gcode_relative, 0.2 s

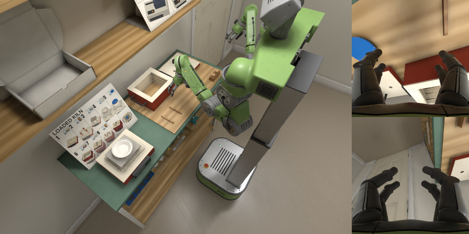R 388 -502 208, 36 -12 -93, 31 95 0, 51, tips 18 -34 147, 18 34 147, -18 34 147, -18 -34 147. L 480 43 98, 13 -5 -99, 37 93 1, 121, tips 19 68 147, 18 -68 147, -18 -67 147, -18 68 147. Base. Camera -70 796 1116, 35 -45 -82, -81 -58 -3

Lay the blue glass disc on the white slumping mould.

T1 G91 G1 X0.0 Y-0.3 Z-0.2 A0.0 B0.0 C0.0 S51.6
T2 G91 G1 X-8.2 Y-45.5 Z-8.3 A0.1 B0.4 C-5.9 S120.5
